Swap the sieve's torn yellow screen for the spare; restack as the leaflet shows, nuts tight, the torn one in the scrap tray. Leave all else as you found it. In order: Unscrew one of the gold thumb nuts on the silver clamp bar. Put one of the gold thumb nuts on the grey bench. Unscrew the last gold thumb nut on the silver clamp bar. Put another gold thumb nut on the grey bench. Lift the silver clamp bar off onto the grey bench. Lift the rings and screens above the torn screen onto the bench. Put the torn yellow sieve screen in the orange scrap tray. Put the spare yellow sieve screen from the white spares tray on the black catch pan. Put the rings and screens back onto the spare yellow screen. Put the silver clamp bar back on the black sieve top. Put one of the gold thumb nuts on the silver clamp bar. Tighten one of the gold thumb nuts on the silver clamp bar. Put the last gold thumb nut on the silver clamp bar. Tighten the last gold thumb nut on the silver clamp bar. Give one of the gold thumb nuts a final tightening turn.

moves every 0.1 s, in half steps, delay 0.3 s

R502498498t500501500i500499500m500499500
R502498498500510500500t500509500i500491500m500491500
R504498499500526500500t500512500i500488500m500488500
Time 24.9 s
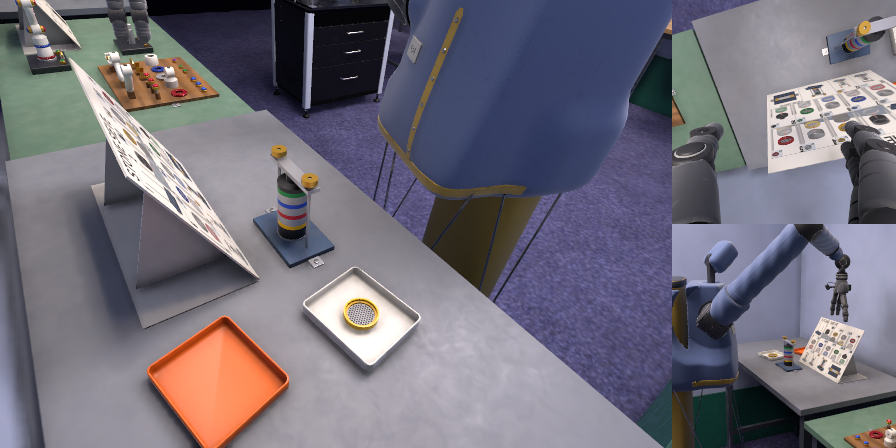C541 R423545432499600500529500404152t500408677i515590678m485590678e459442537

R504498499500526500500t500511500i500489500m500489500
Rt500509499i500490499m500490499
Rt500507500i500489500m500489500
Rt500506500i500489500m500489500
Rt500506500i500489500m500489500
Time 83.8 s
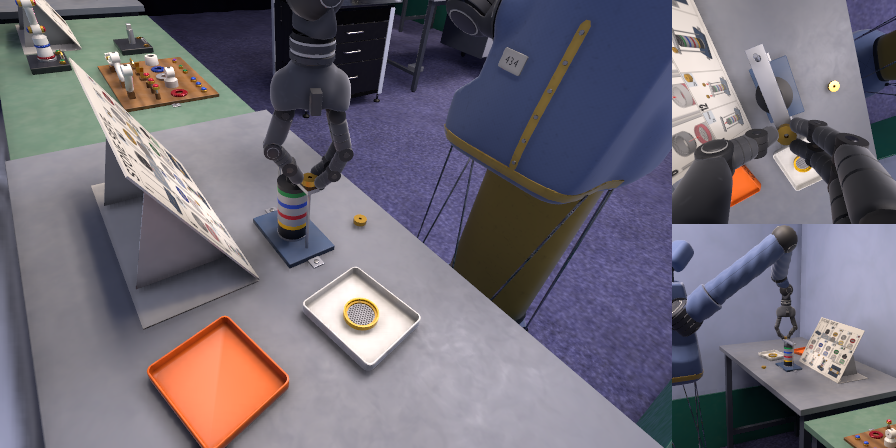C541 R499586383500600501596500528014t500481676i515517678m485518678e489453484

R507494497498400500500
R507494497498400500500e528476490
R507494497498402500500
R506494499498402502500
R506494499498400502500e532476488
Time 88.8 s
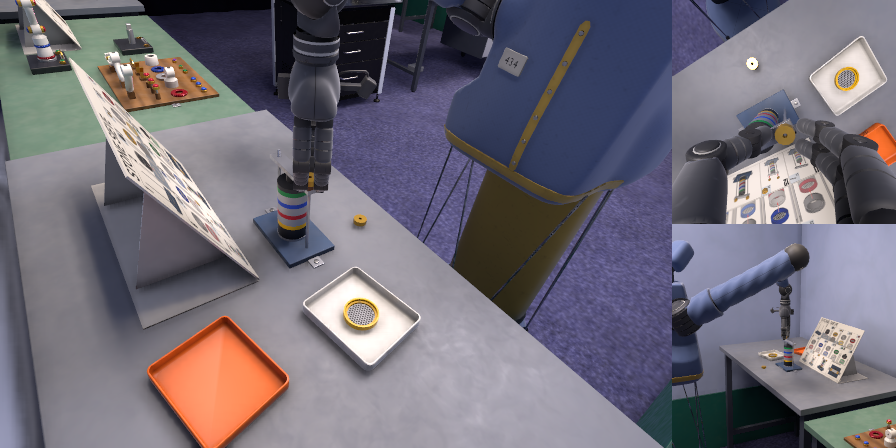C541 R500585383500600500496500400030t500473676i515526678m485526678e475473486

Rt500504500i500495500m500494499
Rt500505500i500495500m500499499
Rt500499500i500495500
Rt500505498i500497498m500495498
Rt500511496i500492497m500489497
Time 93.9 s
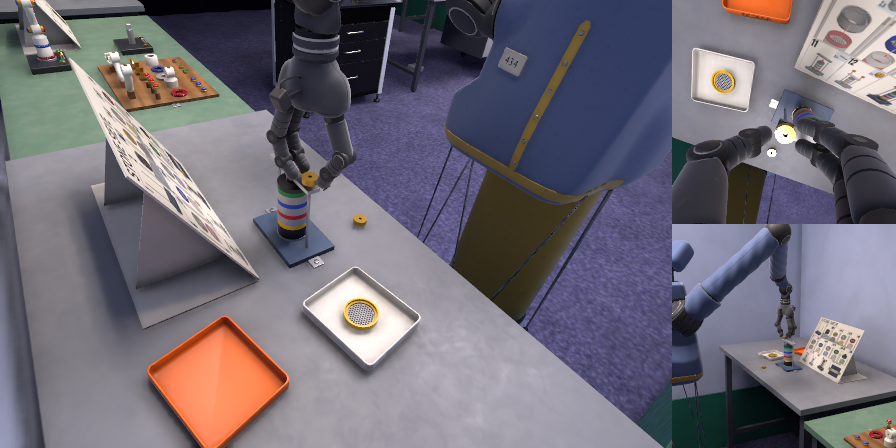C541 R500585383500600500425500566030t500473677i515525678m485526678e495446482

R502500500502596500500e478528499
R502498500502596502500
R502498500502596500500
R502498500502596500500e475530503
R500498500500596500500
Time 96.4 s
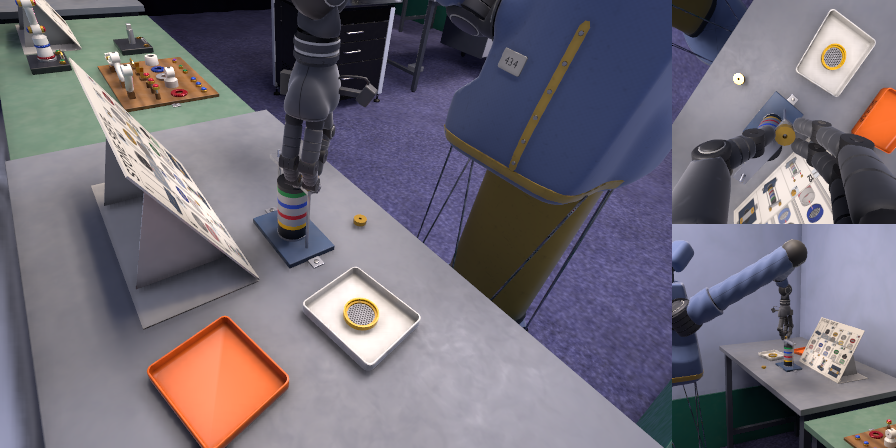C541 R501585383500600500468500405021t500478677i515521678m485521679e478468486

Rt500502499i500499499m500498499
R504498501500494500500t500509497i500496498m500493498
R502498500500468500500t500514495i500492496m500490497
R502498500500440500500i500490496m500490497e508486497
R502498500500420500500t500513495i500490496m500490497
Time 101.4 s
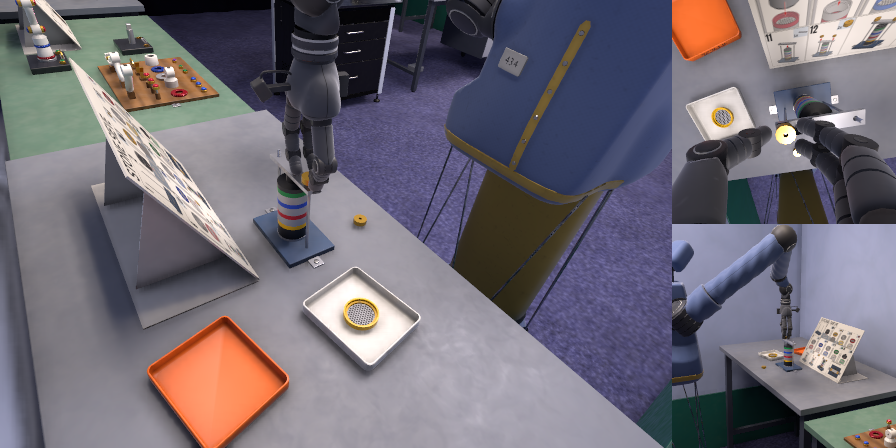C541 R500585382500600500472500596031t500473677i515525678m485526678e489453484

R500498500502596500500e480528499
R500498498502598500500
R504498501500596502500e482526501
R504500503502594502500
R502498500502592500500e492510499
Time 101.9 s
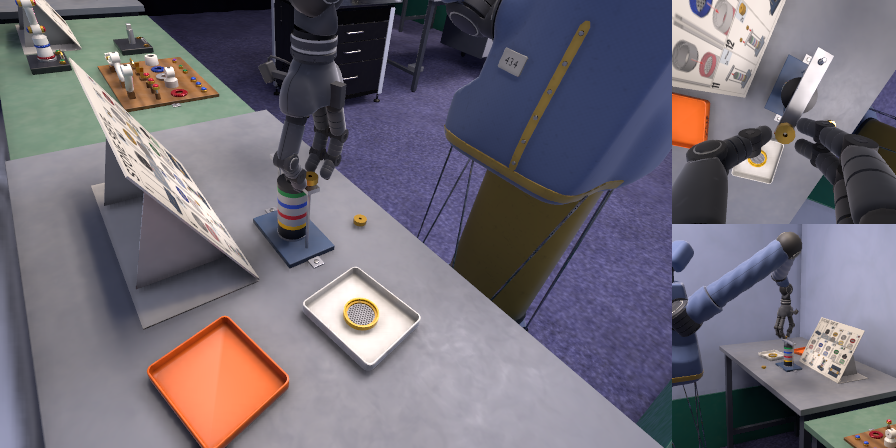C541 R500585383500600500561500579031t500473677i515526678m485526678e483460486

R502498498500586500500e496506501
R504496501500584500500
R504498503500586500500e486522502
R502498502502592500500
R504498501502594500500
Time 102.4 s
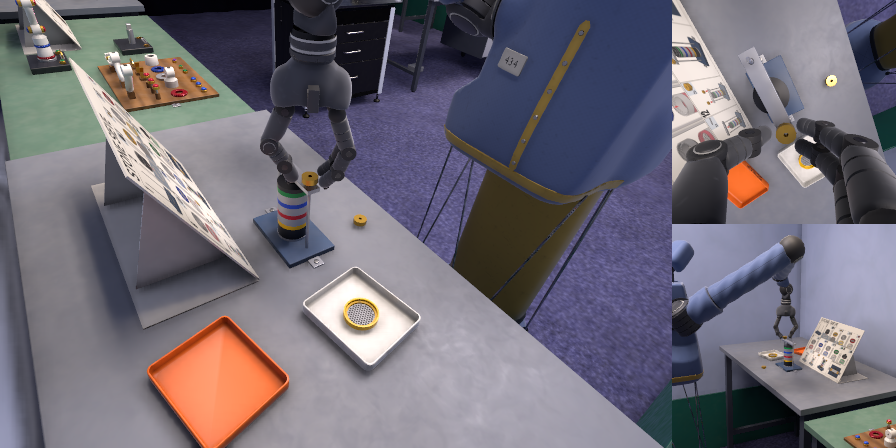C541 R499585383500600500600500502031t500473677i515526678m485526678e480464486

R504500501502594500500e484526500
R504502501500592500500
R506502501500592502500e486524500
R506502501502594500500
R504500499502586500500t500506500i500496500m500495500e501502496
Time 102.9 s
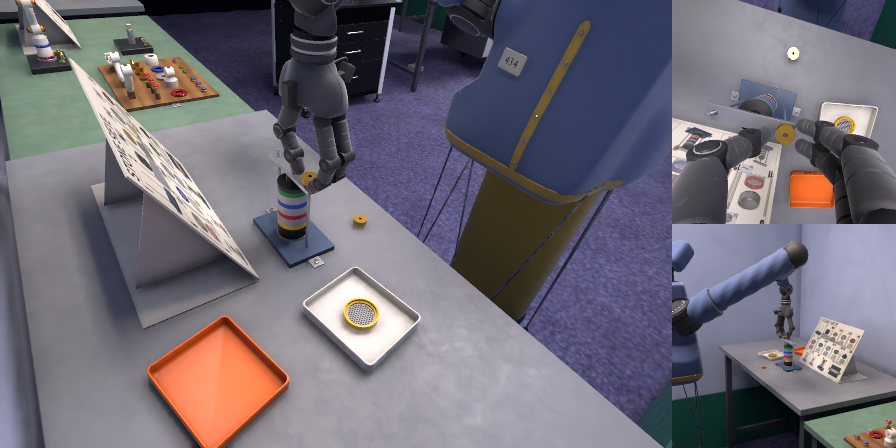C541 R500585383500600500565500424031t500473677i515526678m485526678e476470487

R502498498500570500500e512482500
R506496499500546500500i500496500m500495500
R506496501500518500500t500501500i500495500m500495500
R502498500m500495500
Ri500496500m500500499
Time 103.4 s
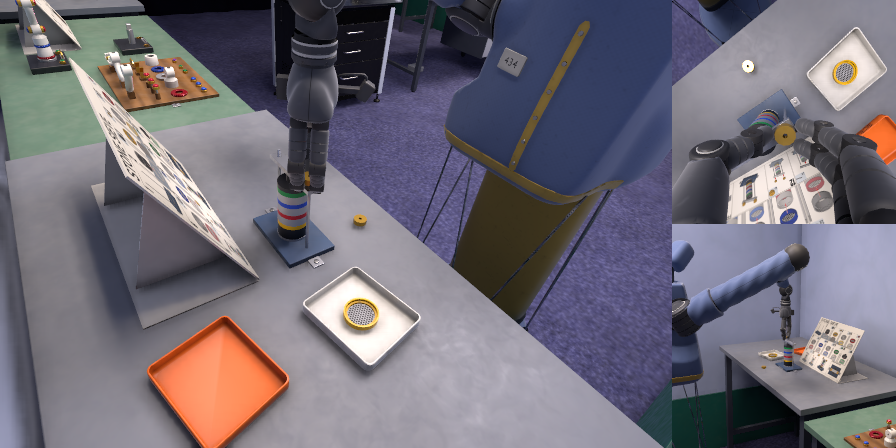C541 R500586383500600500490500401024t500476677i515523678m485523678e475472487

Rt500502499i500500499m500498499
Rt500509497i500496499m500494498
Rt500515495i500492497m500489497
R502498498500482500500i500491497
R500498498500454500500t500512495e506488499
R500498498500428500500t500513495i500491497m500490496
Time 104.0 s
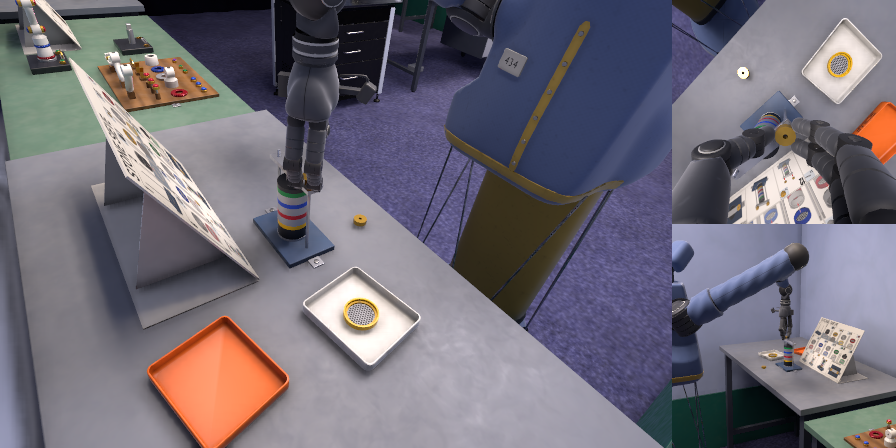C541 R500586384500600500482500402020t500478677i515519678m485520678e475472487

R500496498498412502500t500515494i500490497m500489496
R500496498498406500500t500517493i500488496m500487495e512480500
R500498498500406500500
R501496496500406500500
R501496496498404500500e516478498
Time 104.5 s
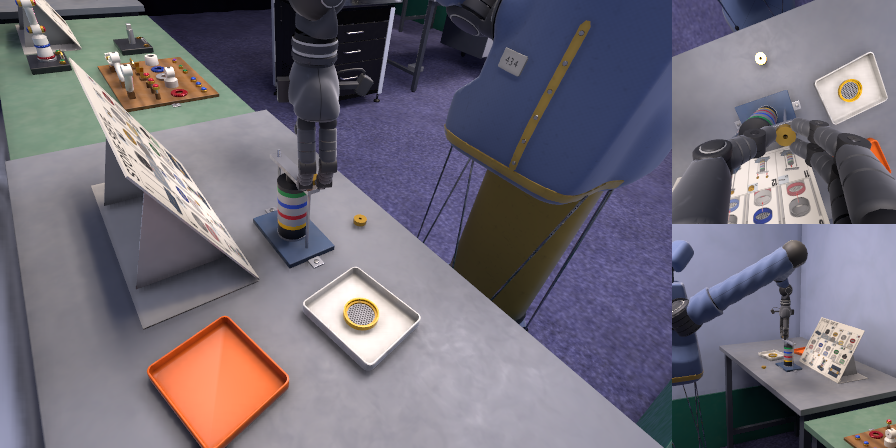C541 R500586384500600500531500405017t500479676i515518677m485518678e477469487

R501496496498404500500
R503496494498406502500
R503496494498404502500e517478492
R503496494500404500500
R503496494500406500500e519478493
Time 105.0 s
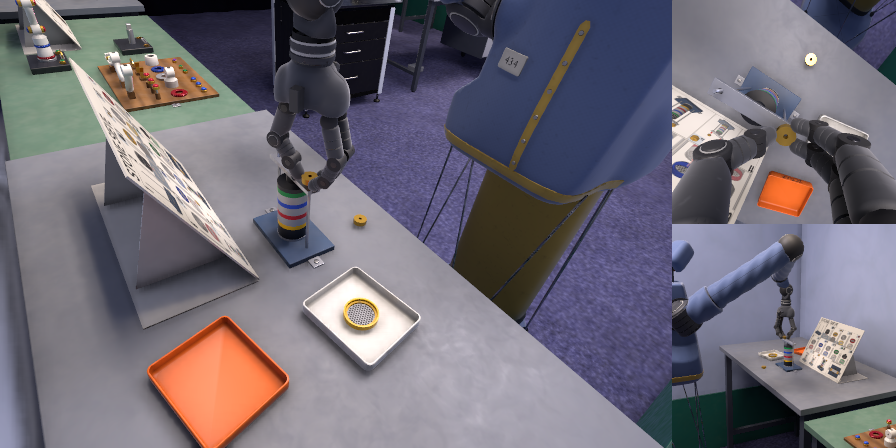C541 R499586383500600500594500465016t500479676i515518677m485518678e482462486

R505496495498404500500
R505496495498402500500e521476495
R505496497498400500500
R507496497498402502500
R507496497498402502500e525474494
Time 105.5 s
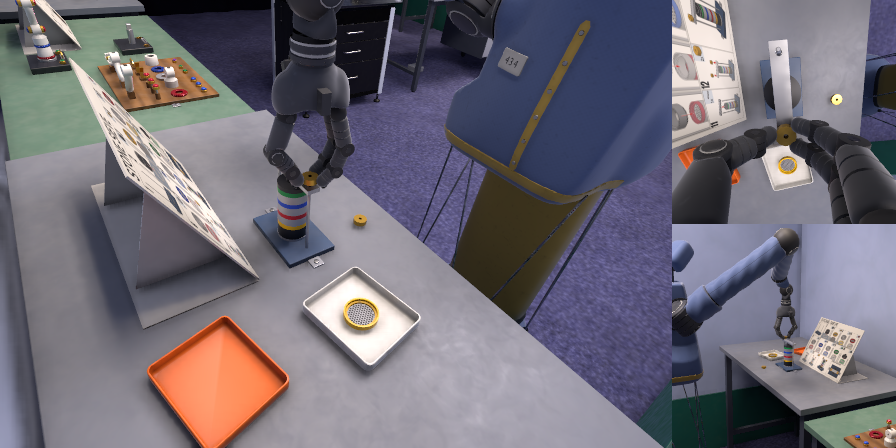C541 R500586383500600500585500552016t500480676i515518678m485518678e487456484

R507496497498400500500
R506494499500400500500
R506496499500400500500e527474492
R506496499498400500500
R506494501498400500500e527476494
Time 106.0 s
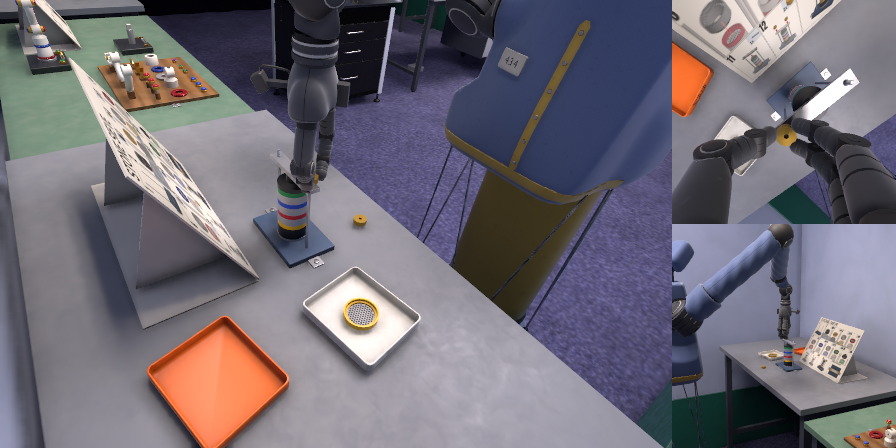C541 R500586382500600500507500600016t500480676i515519678m485519678e494448482

R504494501498402500500
R504496501498402500500e530478490
R504498503500400500500
R502496502500402500500
R502496502500416500500e496502501
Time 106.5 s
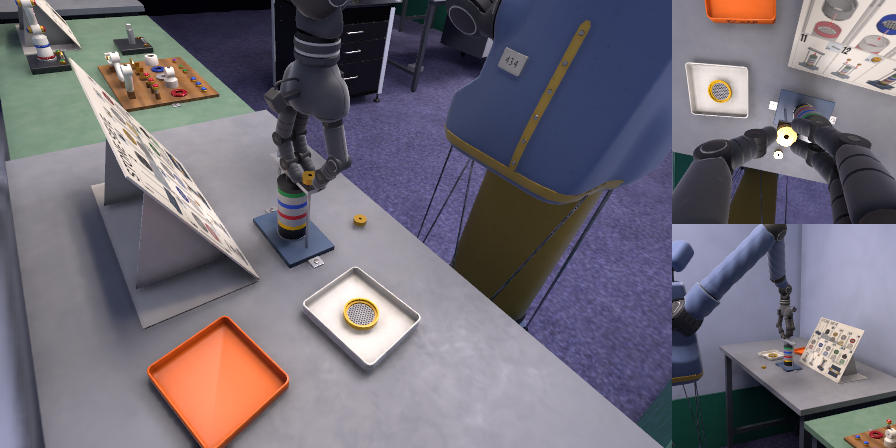C541 R501586382500600500423500563016t500480676i515518678m485519678e502440479

R502498500500434500500e460528514
R502496500500460500500e460530514
R502492500i500487495m500486495
hold
R504492499
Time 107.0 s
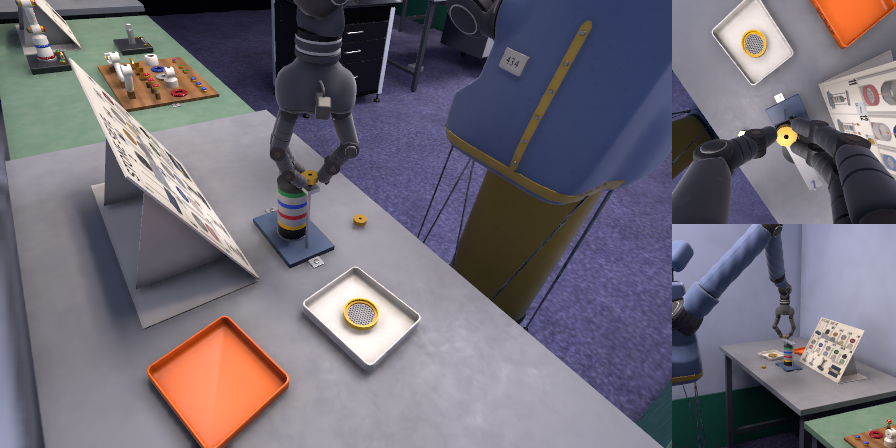C541 R501586383500600500401500486016t500480676i515518678m485519678e504439479

R502496498500500500500t500512495i500490496m500489496
Rt500510497i500491497m500490497
R502498500
R504496501t500511496
R504494499
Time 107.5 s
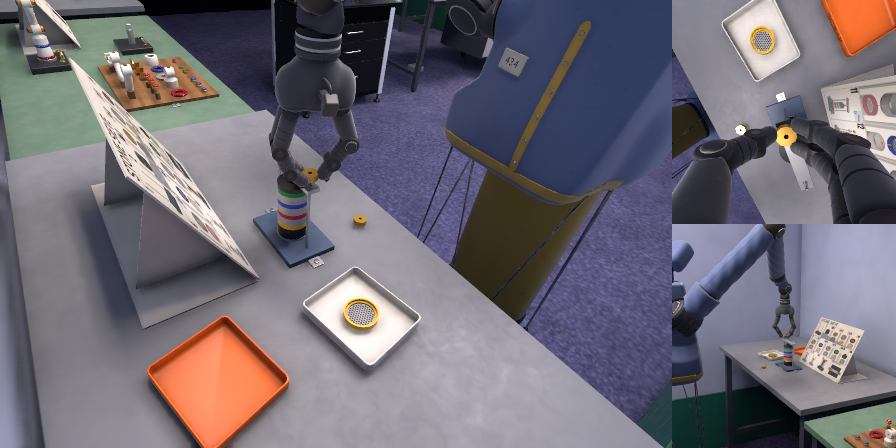C541 R501585383500600500402500479016t500480676i515518678m485519678e503440480

R504486499
R504476499
R512466500500506500500
R520464501500512500500
R534478501500520500500
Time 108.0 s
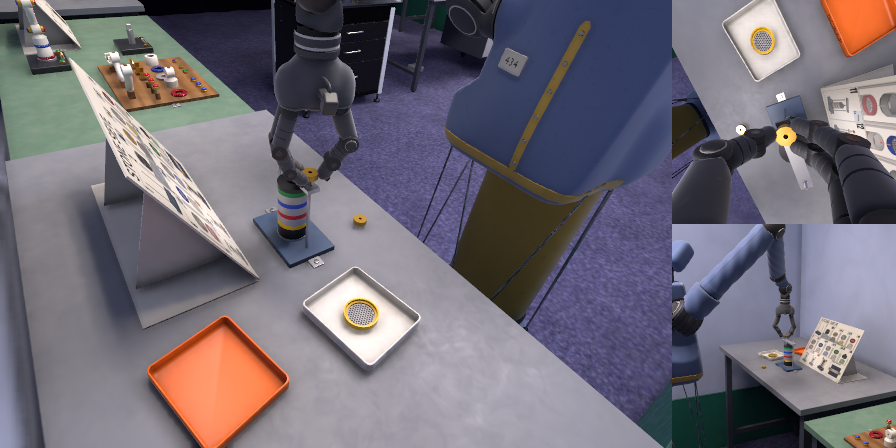C541 R501584383500600500402500479017t500479676i515518678m485519678e503440481

R550500501500528500500
R556518502502534500500t500513495i500491496m500489496
R558528502502534500500t500514495i500489496m500488496e489516478
R558534502500534500500t500516494i500488495m500487495e489518476
R558536502500534500500e485522476
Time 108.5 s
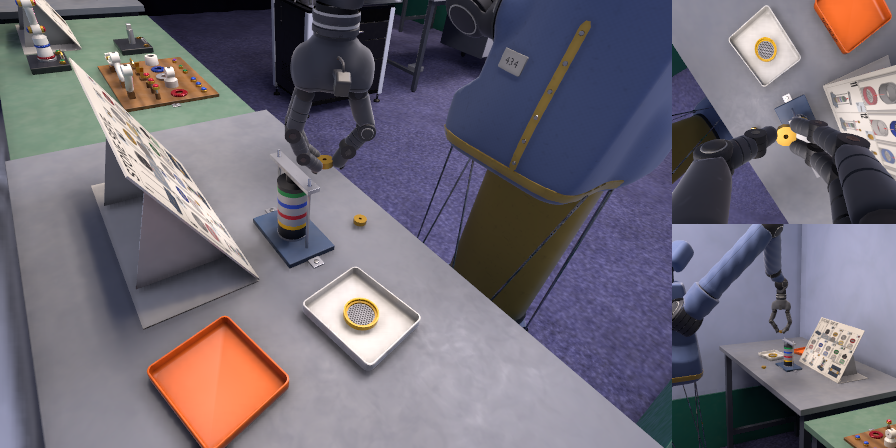C541 R508578383500600500400500494015t500480676i515517677m485518678e504438483

R560542505500534498500e482528471
R558544502500534498500m500487495
R556550502500534500500
R556554502500534500500
R552558503500530500500
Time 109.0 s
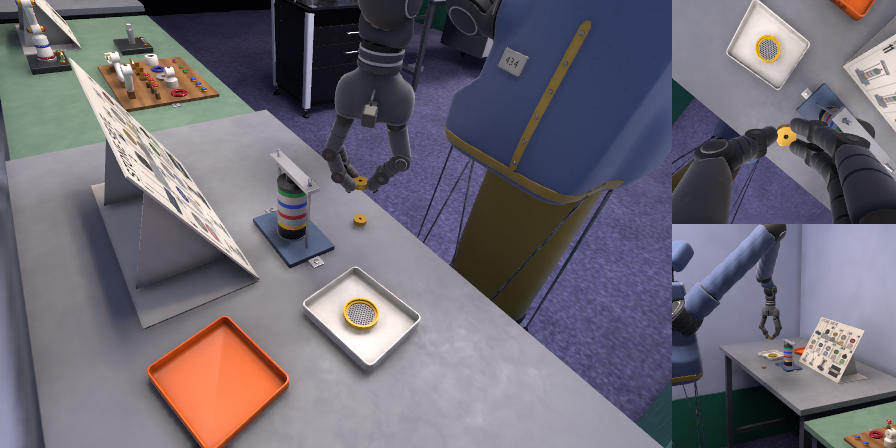C541 R523589384500600500404500527014t500481676i515517677m485518678e502442476

R546562503500528500500e487540452
R540570502500524500500e487544450
R534574501500518500500e485552449
R522572501500512500500e482552455
R514566502498508500500e483548463
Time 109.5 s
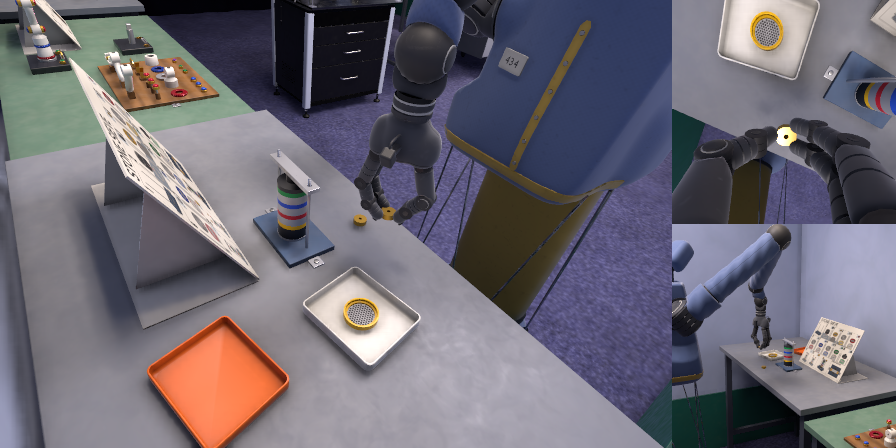C541 R537605384500600500417500555014t500481676i515517677m485518678e498452464

R508550501e486540474
R504530501
R502512500t500514494i500489496
Rt500510496i500493497m500491497
hold
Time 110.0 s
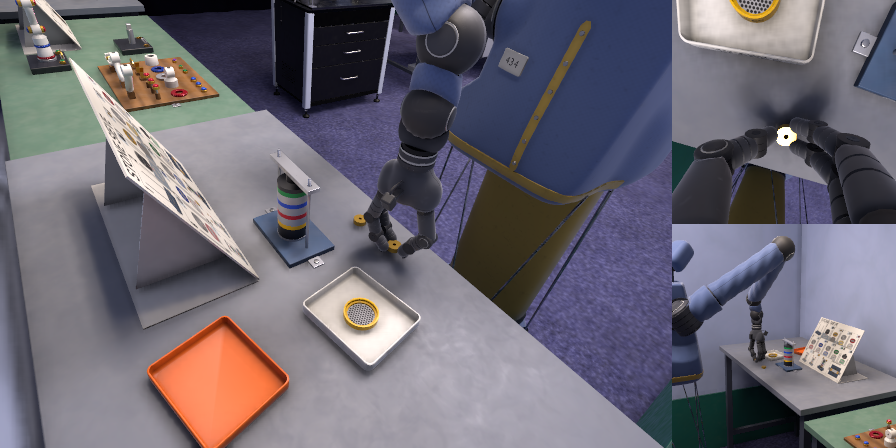C541 R542624384500600500423500564014t500481676i515517677m485518678e494464452

hold
Rt500509497i500493498m500492498
Rt500504499i500497499m500497499
Rt500499500i500501500m500501500
R502496500t500498500i500502500m500502500
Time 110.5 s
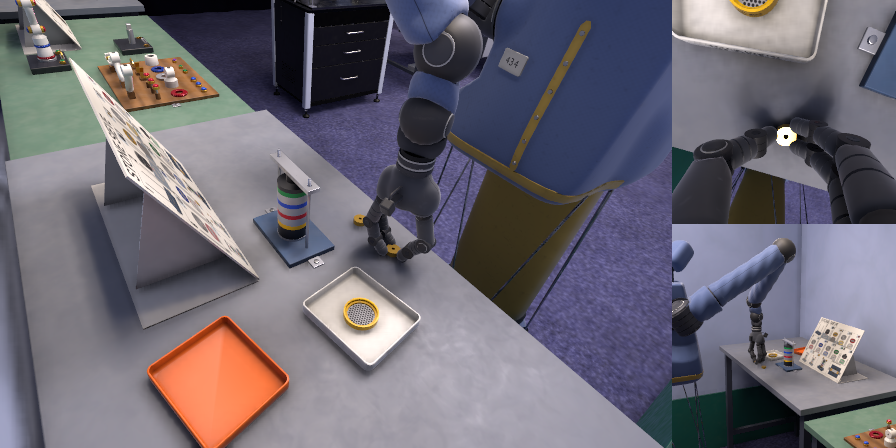C541 R542625384500600500423501564015t500480676i515517677m485518678e494466451

Rt500497500i500503500m500503500
Rt500496500i500504500m500504500
Rt500495500i500505501m500506500
Rt500497500i500505501m500504500
Rt500498500
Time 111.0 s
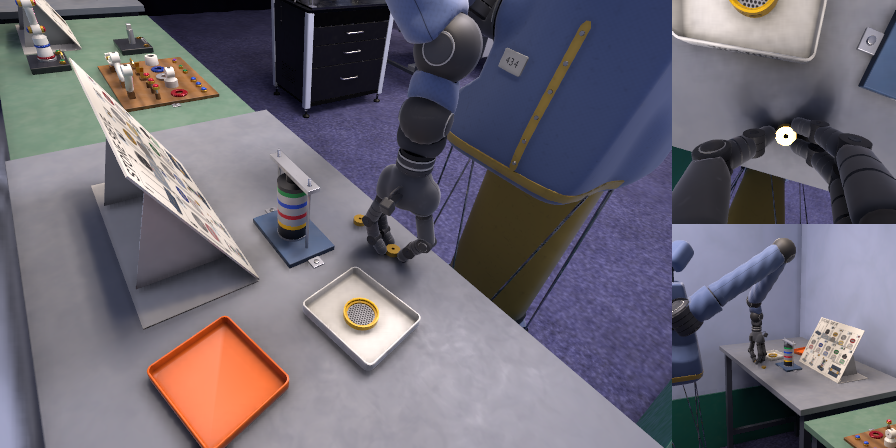C541 R542625384500600500423501564020t500478677i515519677m485520678e494466451

R502496498t500497500i500505500m500503500
R504482499t500497500m500503500
R502462500500502502500t500497500m500503500
R496436501500508502500
R490418503500514500500i500501500
